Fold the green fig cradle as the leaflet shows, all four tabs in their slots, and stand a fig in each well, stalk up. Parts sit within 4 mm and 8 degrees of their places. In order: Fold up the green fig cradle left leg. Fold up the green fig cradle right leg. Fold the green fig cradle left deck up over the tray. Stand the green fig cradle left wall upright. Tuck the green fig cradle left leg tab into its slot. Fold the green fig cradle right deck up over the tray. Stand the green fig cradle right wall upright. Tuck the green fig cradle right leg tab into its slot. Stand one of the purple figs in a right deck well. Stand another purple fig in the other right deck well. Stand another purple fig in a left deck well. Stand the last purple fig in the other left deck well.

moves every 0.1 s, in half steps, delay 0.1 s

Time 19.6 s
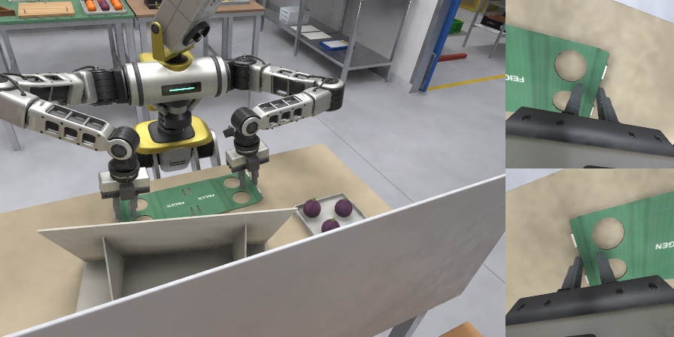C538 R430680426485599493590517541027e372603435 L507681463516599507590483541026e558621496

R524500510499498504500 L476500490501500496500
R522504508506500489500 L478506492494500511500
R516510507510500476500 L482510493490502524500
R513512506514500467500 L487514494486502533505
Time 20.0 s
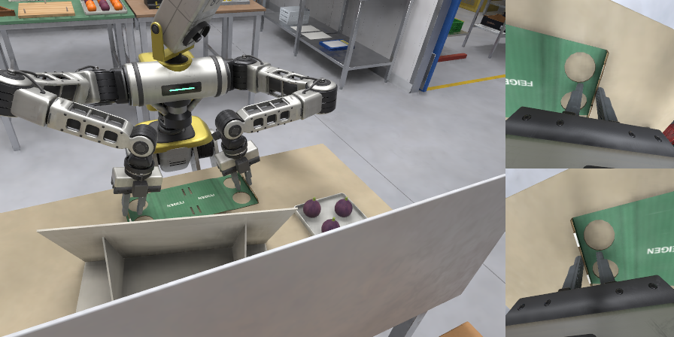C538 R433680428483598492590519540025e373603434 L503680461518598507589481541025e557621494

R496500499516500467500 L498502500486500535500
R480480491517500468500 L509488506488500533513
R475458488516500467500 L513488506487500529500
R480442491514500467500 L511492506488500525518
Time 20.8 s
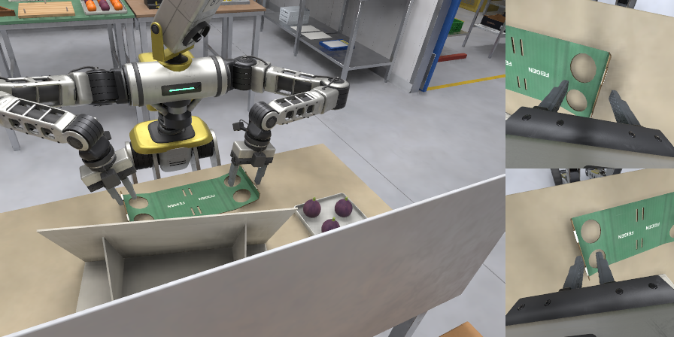C538 R433667428529595513586468539024e349613445 L504678461481598491589521540080e569628513

R586526539514500467500e520516478 L484498493496500509500
R582544538514500467500e524526475 L485500495497500507500
R567550532515500471500 L489500496499500504500
R551550525512500475500 L493500497499500504500
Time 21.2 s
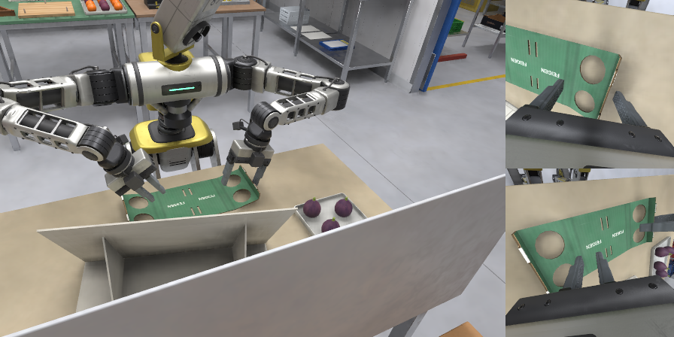C538 R451671436551583523575444535024e354615441 L501677460473596488587529539092e569629514

R529544515505502485500 L495502497
R511536506 L496502499
R502522502
R500520502
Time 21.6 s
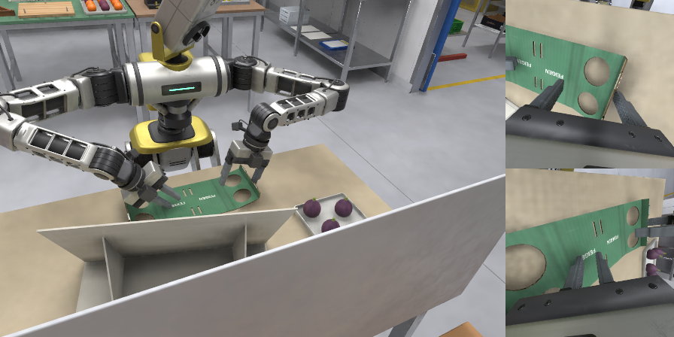C538 R458678439561574527568433531023e356621438 L499677459472595487587531539092e569629513

hold
L502502498
L499500496
L494498491497500507500
L487492486494500513500
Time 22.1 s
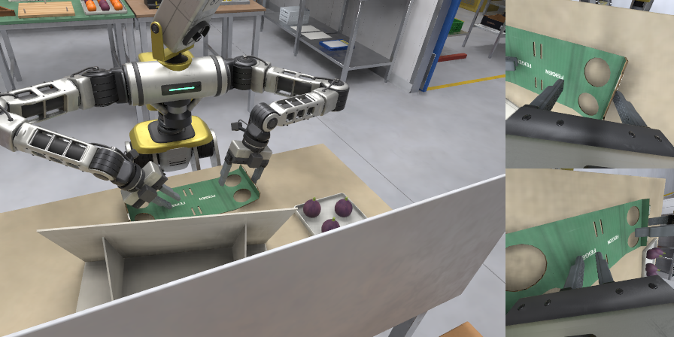C538 R458679439561574527567433531023e356621438 L499677459472595487587531539092e569629513

L485478486494500513500
L482466489496500509500e499486492
L471470485500500498500e481474463
L458482479506500489500
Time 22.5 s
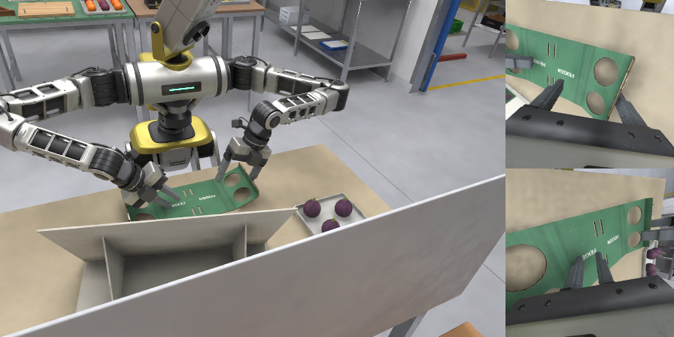C538 R458679439561574527567433531023e356621438 L496673457464592484584539538092e569629514

L451504476509500482500
R500518502502498502500 L453526478510502478500
L456544480510502478500
L464556482510500478500
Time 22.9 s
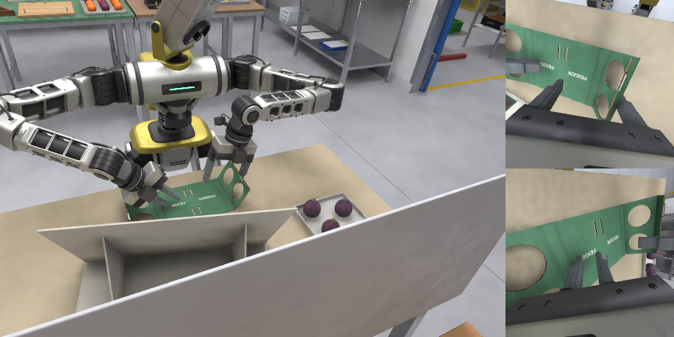C538 R458679439561574527567433531022e356621438 L486673452480598491589522540092e556623493

L480544489510500478500
L489534494508500478500
L489520494506500487500
L486506492
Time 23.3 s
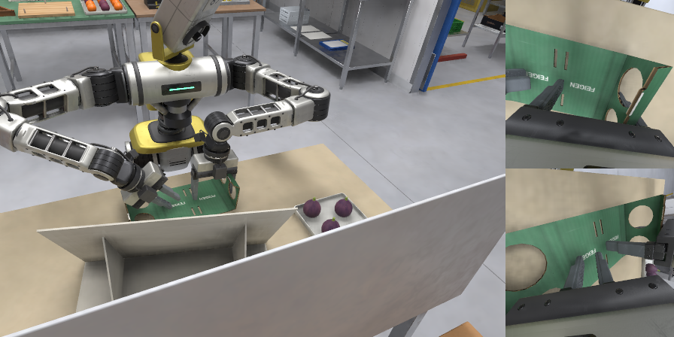C538 R458679439561574527567433531022e356621438 L482681451495600498591505541092e548623485

L488498492
L486494492
L486488490494502511500
L484482491491502520500
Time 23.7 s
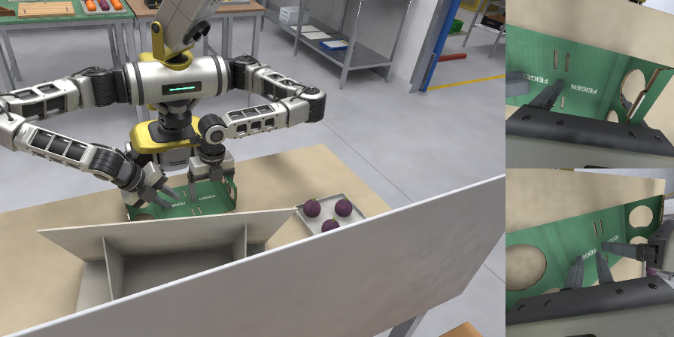C538 R458679439561574527567433531023e356621438 L481682450499600500591501541094e546623483

L484480491487500527500
L482478491484500533500
L482480491483500538500
L482482491483502540500
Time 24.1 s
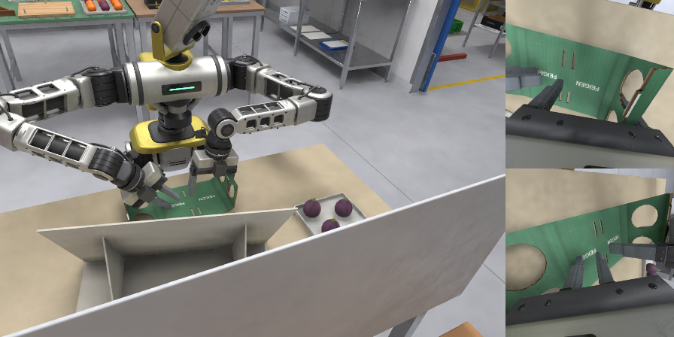C538 R458679439561574527568433531023e356621438 L480678449483598492589519541094e552625489

L482488493485502537500
L489490494484500535500
L493490495484500535500
L493490495484500533500e529528548
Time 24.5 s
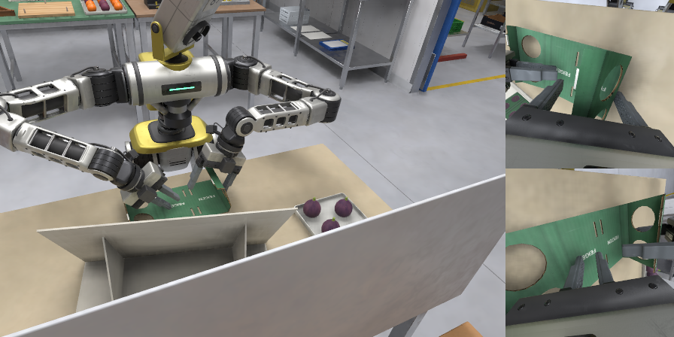C538 R458679439561574527568433531023e356621438 L479674449460590482582544537093e561631499

L493490497484500533500e527526550
L495492497486500533495
L497496496492502522500
hold
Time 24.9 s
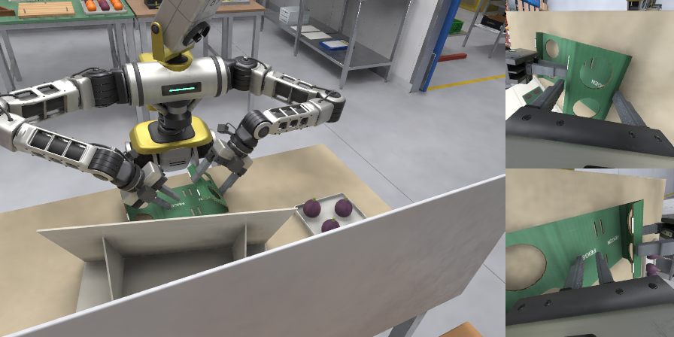C538 R458679439561574527568433531023e356621438 L479672449441576473569565532089e567637509

L495498497497500505500
hold
hold
L495500495499500504493
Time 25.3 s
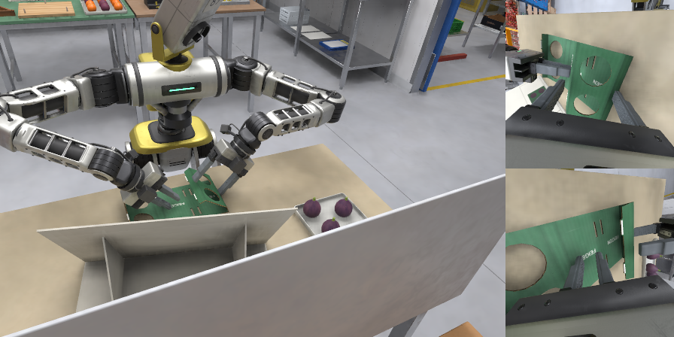C538 R458679439561574527567433531023e356621438 L479672449439574472568567530089e567637511

L495502495500502502500
L493506495506502489500
L495510497511500473500
L497516496514500467500
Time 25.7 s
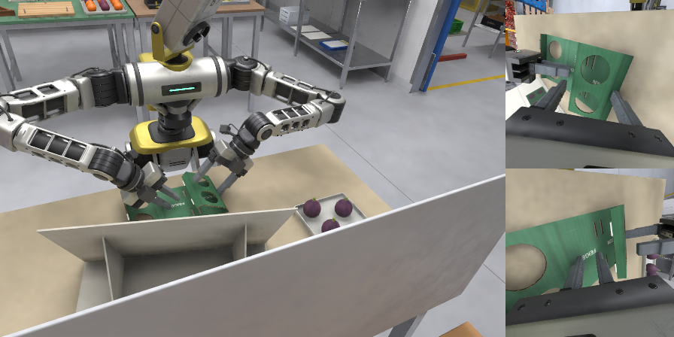C538 R458679439561574527567433531023e356621438 L479672449442577474570563532082e566636508

L500518498513500469500
L502512500509500480500
L504508501
hold
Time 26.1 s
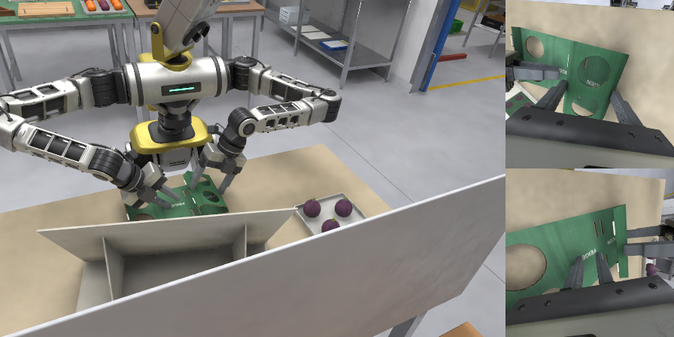C538 R458679439561574527567433531023e356621438 L478675449460590482582544537082e560630498

hold
hold
L502502500500500500490
hold
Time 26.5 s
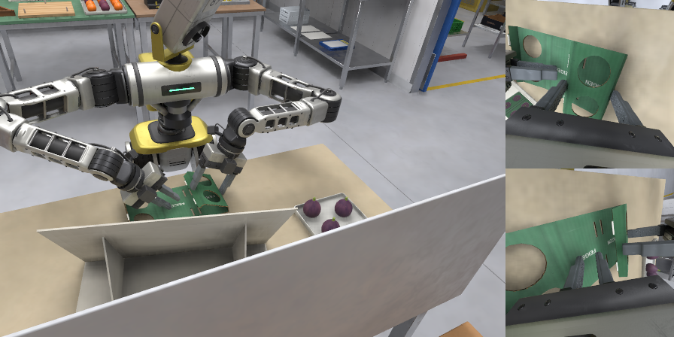C538 R458679439561574527567433531023e356621438 L479675449461590482582543537081e561631499

hold
hold
hold
hold
L495504497504500489500
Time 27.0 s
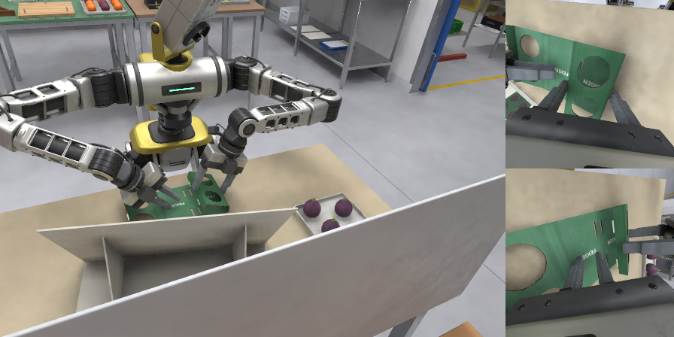C538 R458679439561574527567433531023e356621438 L480676449462591483583542537077e561630498

L495510497512500475500
L497512496513500469500
L500510498513500471500
L500506498507500482500
